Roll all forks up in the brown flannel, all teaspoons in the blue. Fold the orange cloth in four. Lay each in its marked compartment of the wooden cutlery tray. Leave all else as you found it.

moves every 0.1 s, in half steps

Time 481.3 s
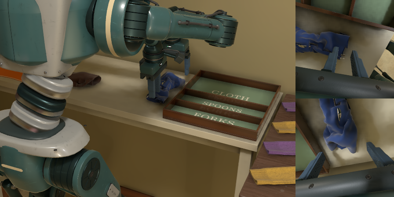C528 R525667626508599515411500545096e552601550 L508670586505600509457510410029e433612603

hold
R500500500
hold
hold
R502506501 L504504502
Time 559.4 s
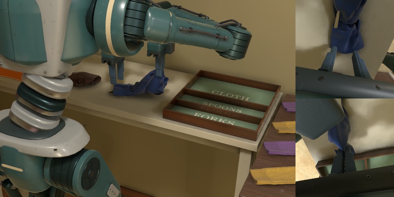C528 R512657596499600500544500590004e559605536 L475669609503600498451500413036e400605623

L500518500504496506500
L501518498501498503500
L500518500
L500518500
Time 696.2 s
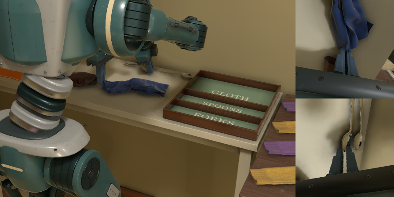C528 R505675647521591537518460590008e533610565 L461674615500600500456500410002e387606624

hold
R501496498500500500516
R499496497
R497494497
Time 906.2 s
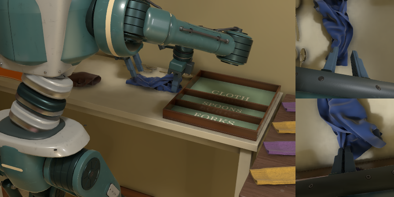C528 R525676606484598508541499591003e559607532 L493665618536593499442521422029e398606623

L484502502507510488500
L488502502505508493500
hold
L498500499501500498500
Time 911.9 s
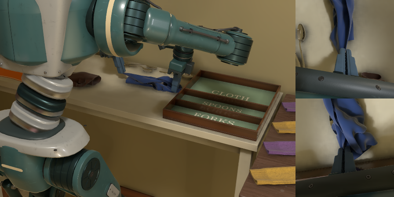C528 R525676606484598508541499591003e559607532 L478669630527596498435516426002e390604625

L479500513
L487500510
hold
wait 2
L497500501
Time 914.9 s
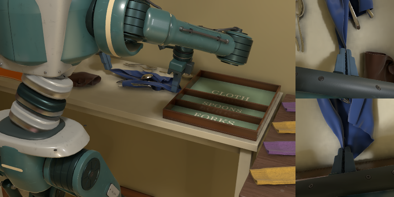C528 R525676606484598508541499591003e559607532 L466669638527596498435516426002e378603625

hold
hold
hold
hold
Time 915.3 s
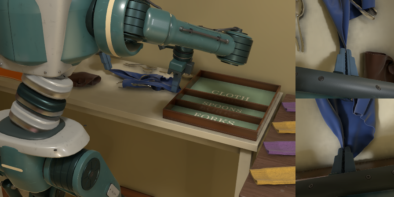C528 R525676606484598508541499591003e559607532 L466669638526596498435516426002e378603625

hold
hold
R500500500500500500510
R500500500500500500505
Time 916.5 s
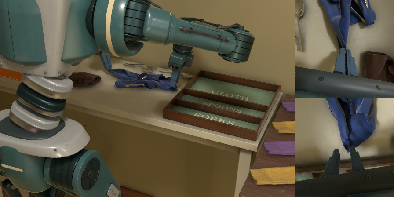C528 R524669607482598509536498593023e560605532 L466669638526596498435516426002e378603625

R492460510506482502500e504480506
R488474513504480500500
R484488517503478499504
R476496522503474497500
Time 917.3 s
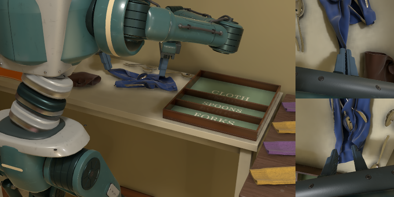C528 R513664618483598507495492600031e555604545 L466669638526596498435516426002e378603625

R465498533504472495500
R473498524503480497500
R483500515503488497500
R493500508503494499500
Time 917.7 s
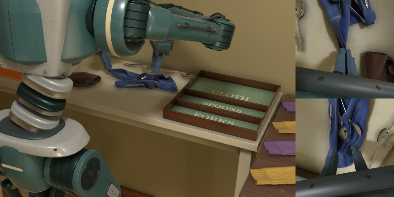C528 R507663623484598508481489598031e550604551 L466669638526596498435516426002e378603625

R497500503500498500503
R499500502500500500500
hold
hold
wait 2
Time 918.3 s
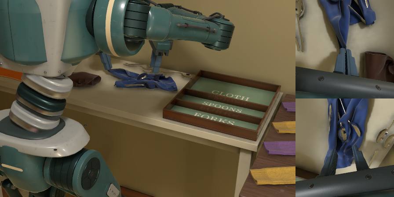C528 R507663623484598508480489597034e550604552 L466669638526596498435516426002e378603625

hold
hold
hold
hold
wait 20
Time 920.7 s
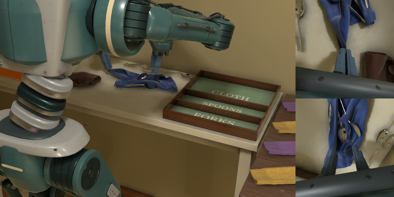C528 R507663623484598508481489598034e550604552 L466669638526596498435516426002e378603625

hold
hold
hold
hold
R497502503500496500497 L500500500497498497500
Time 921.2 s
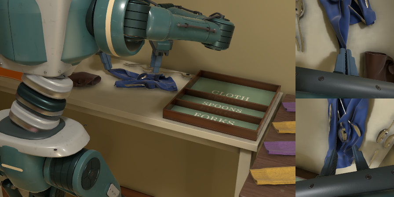C528 R507663623484598508481489598034e550604552 L466669638526596498435516426002e378603625

R493504508502492501500 L500500500494496493500
R486506514504486500500 L500500500491496490500
R480508518504480500500 L500500500488496487500
R476510522504476500500 L500500500486496486500
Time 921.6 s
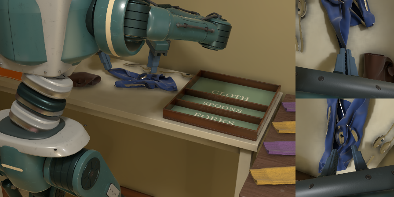C528 R504665626483598508470487595031e548605554 L466669638534594493438516423002e375605624

R475510524504474500496 L499500502485494485500e481510494
R478510523506474500500 L500500500486494486500
R479508520506478500500 L501500498490496487500
R486508514504484502500 L500500500
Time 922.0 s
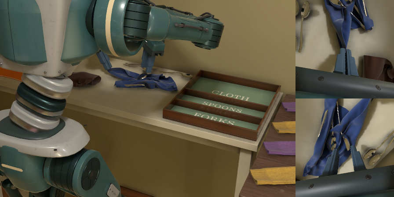C528 R499667631482598509453483587027e543606559 L466669638544589485443515419002e371607623

R489506511502490501500 L499500502497500497500
hold
R499500502500498500500
hold
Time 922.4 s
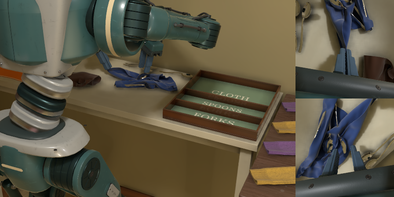C528 R498667632481598509449483584027e542606560 L466669639545588484443515419002e371608622

hold
hold
hold
hold
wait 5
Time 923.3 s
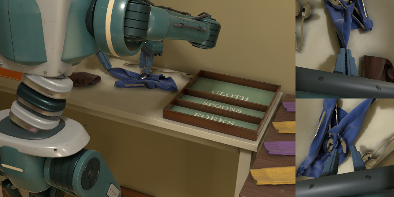C528 R498667632481598509449483584027e542606560 L466669639545588484443515419002e371608622

hold
hold
hold
hold
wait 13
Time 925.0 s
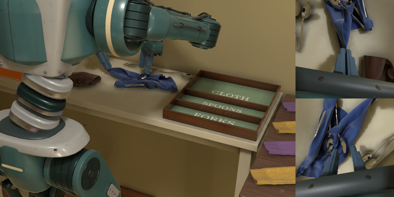C528 R498667632481598509449483584027e542606560 L466669639545588484443514419002e371608622

hold
hold
hold
hold
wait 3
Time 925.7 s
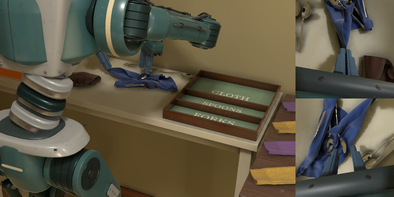C528 R498667632481598509449483584027e542606560 L466669639545588484443514419002e371608622

hold
hold
hold
hold
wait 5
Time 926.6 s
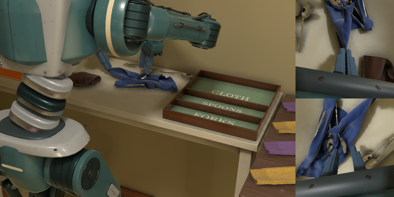C528 R498667632481598509449483584027e542606560 L466669639545588484443514419002e371608622

hold
hold
hold
hold
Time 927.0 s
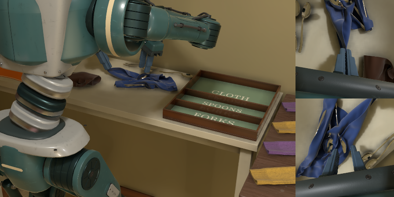C528 R498667632481598509449483584027e542606560 L466669639545588484443514419002e371608622

hold
hold
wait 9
R498504499501498498500
R496508498499498497497
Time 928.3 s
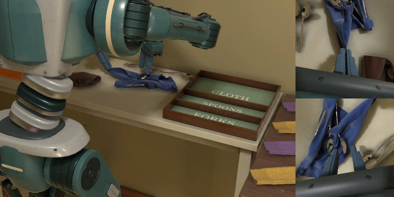C528 R498668632481598509448483584027e542606560 L466669639545588484443514419002e371608622

R496514500500496496500
R496516500498494495500
R494518500498494495500
R494518500499494493500e490500509
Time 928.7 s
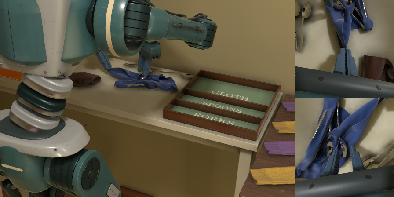C528 R497672632485599506444486582024e539607562 L466669639545588484443514419002e371608622

R496514498e494494508
R497508501499498497500e497496503
hold
R500502500
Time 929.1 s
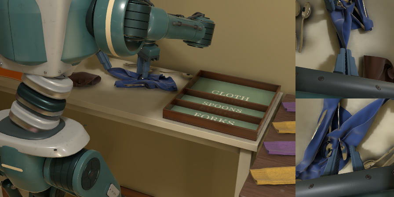C528 R496673632487599506443488581024e538607563 L466669639545588484443515419002e371608622

hold
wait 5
R500500500500498500494
hold
R500500500500500500494
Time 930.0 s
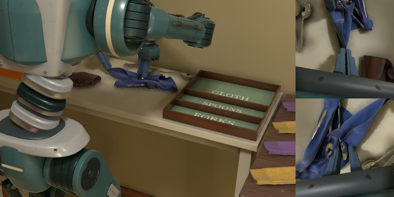C528 R496673632487599505442488581018e538607563 L466669639545588484443514419002e371608622

hold
R500500500500500500495
hold
R500500500500500500497
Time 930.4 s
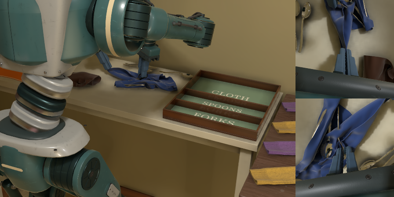C528 R496673632487599505442488581009e538607563 L466669639545588484443514419002e371608622

hold
hold
hold
R500500500500500500497
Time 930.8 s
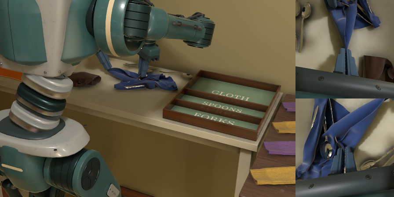C528 R496673632487599506442488581005e538607563 L466669639545588484443514419002e371608622

hold
hold
R500500500500500500504
hold
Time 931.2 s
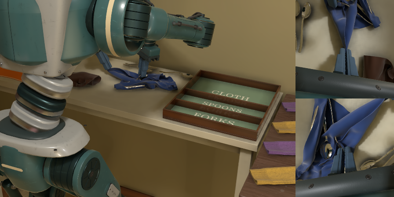C528 R496673632487599506442488581005e538607563 L466669639545588484443514419002e371608622

hold
R504498500500502500500
R508496501500506500500
R514494502500510500500
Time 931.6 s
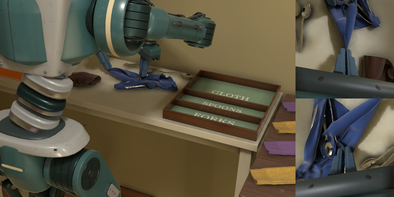C528 R497673632487599506444488582005e539607563 L466669639545588484443514419002e371608622

R521492502498514499500
R523490501497516501500
R523490501497516501500
R520492499497512501500
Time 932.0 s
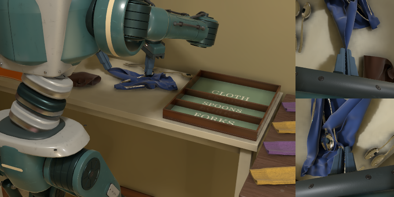C528 R502671632487599506455489589005e540606561 L466669639545588484443515419002e371608622

R513494501500508500500
R506496500500504500500
hold
hold
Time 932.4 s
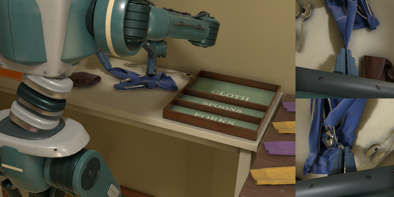C528 R504670632487599506457489590005e541606561 L466669639545588484443514419002e371608622

hold
R505498498500506500500
R512498496497514501500
R522496494497522501500
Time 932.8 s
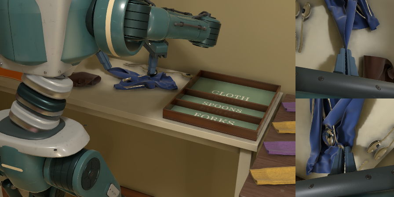C528 R505670632487599506464490593005e542606560 L466669639545588484443515419002e371608622

R529494492497530501500
R530494491495532502500
R530494491495530502500
R522496494497524501500
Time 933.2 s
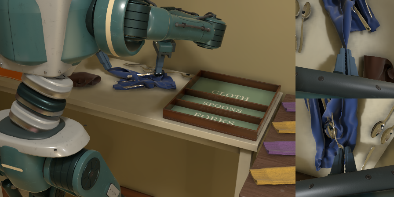C528 R512669630487599506486492599005e545605557 L466669639545588484443514419002e371608622

R515496495497518501500
R508498497
R503500499500502500500
hold
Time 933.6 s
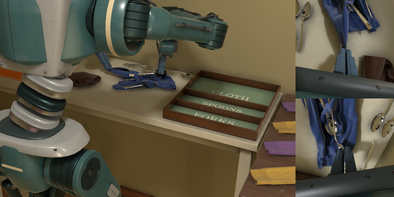C528 R513668630487599506492493599005e546605556 L466669639545588484443514419002e371608622

hold
hold
R510498497500504500500
R520496493499510502500
